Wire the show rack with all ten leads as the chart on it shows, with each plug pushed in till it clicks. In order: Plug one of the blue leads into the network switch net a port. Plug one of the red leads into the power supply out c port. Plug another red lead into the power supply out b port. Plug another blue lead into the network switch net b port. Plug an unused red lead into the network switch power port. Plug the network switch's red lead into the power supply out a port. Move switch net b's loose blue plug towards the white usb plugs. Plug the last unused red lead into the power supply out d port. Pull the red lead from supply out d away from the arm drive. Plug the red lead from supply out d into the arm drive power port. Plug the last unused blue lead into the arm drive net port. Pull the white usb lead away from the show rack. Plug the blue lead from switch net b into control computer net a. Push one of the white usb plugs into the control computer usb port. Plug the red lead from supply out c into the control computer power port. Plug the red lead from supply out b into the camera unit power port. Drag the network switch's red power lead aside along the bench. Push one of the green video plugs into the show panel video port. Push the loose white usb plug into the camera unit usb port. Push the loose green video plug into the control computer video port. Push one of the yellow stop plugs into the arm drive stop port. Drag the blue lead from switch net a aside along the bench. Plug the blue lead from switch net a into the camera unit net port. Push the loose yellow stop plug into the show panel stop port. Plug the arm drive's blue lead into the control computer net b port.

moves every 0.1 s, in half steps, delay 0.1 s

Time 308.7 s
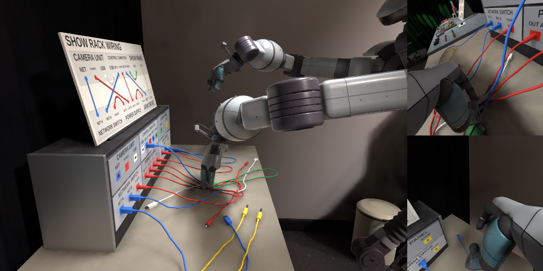C515 R508537580454588488475500597021t524529634i525587635m509554593e623509635 L501614484485599502513500599000t524453635i528434637m509445592e551526410

Lt502489493i502511493m500501496
Lt502485492i503515491
Li502513492m500500496
Lm500500496
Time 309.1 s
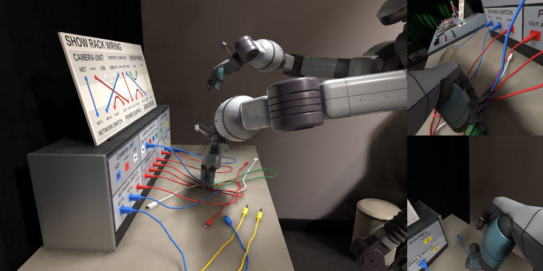C515 R508537580454588488475500597021t524529634i525587635m509554593e623509635 L501614484485599502513500599000t525452633i529436635m509446589e551526410

Lm500500496
Lm500500496
Lt502485492m500500496
Lm500500496
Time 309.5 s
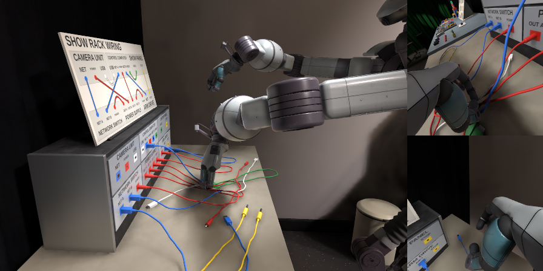C515 R508537580454588488475500597021t524529634i525587635m509554593e623509635 L501614484485599502513500599000t524452634i529436635m509446584e551526410

L499496494m500500496
L499488489m500499497
L496476479500502503500
L495466471m500499499e502472468
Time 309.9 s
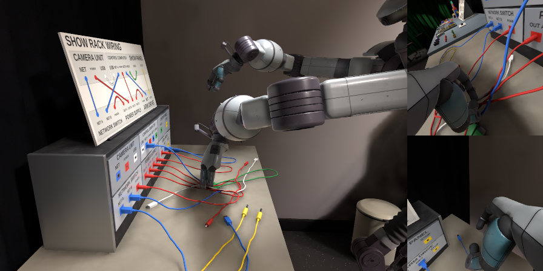C515 R507537580454588488475500597021t524529634i525587635m509554593e623509635 L501612483485599502513500599000t524452634i529436635m509445580e552525409

L494458462500502503500e504466460
L492452458502502504500e506466454
L497450459501504506500e509466451
L498446460501504506500e510464452
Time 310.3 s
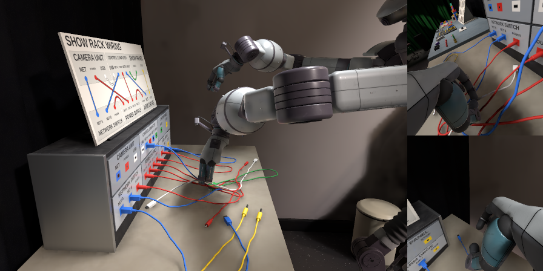C515 R508537580454588488475500597021t524529634i525587635m509554593e623509635 L499604475482598503515500599000t524452634i529436635m509444579e552519400

L503444464501506506500
L505440471501508508500
L513440477501508511500
L515440481501508511500e514462460
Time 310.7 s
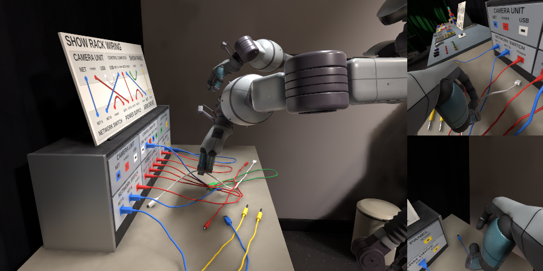C515 R507537580454588488475500597021t524529634i525587635m509554593e623509635 L500590467475597505520500598000t524452634i529436635m509444579e556510387

L518440484503510510500e515460461
L517440485503510510500e516466464
L516446487503508510500e515472468
L513458490503506510500e513478474
